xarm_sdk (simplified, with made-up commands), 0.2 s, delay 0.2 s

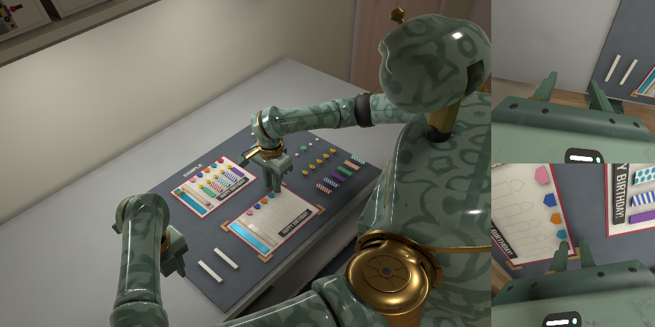R 474 -145 25, 0 0 -100, 96 -27 0, 22. L 493 270 109, 0 0 -100, -26 -96 0, 60. Base. Camera 35 591 893, 43 -60 -67, -85 -51 -8
right.set_servo_cartesian([474.4, -145.5, 24.6, -179.9, -0.1, 74.5])
right.set_gripper_position(169)
left.set_servo_cartesian([493.1, 269.8, 109.4, 179.8, 0.0, -15.3])
left.set_gripper_position(462)
base.move(0.0, 0.0, 0.0)

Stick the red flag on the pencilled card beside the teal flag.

right.set_servo_cartesian([473.9, -146.7, 39.3, -179.9, 0.1, 71.0])
right.set_gripper_position(167)
left.set_servo_cartesian([493.7, 269.6, 109.3, 179.8, 0.0, -15.3])
base.move(0.1, 0.1, 0.0)
